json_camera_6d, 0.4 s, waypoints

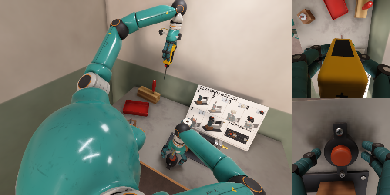R 144 337 775, -9 79 60, -87 -35 33, 77, tips 0 -48 145, 12 46 147, -12 46 147. L 129 -230 793, -10 79 61, 56 -47 69, 36, tips 0 28 145, 12 -25 147, -12 -25 147. Base. Camera 754, 8 -79 -61
{"right": {"position": [0.144, 0.337, 0.775], "rotation": [-0.476, 0.497, -0.726, -0.875, -0.353, 0.332], "gripper": 0.077, "thumb": [0.000, -0.048, 0.145], "index": [0.012, 0.046, 0.147], "middle": [-0.012, 0.046, 0.147]}, "left": {"position": [0.129, -0.230, 0.793], "rotation": [-0.826, -0.407, 0.391, 0.556, -0.467, 0.688], "gripper": 0.036, "thumb": [0.000, 0.028, 0.145], "index": [0.012, -0.025, 0.147], "middle": [-0.012, -0.025, 0.147]}, "base": [0.000, 0.000, 0.000]}

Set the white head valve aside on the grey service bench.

{"right": {"position": [0.169, 0.204, 0.692], "rotation": [-0.476, 0.498, -0.725, -0.875, -0.353, 0.332], "gripper": 0.076, "thumb": [0.000, -0.047, 0.145], "index": [0.012, 0.047, 0.147], "middle": [-0.012, 0.046, 0.147]}, "left": {"position": [0.129, -0.231, 0.792], "rotation": [-0.826, -0.407, 0.391, 0.556, -0.467, 0.687], "gripper": 0.021, "thumb": [0.000, 0.004, 0.137], "index": [0.012, -0.007, 0.141], "middle": [-0.012, -0.007, 0.141]}, "base": [0.000, 0.000, 0.000]}
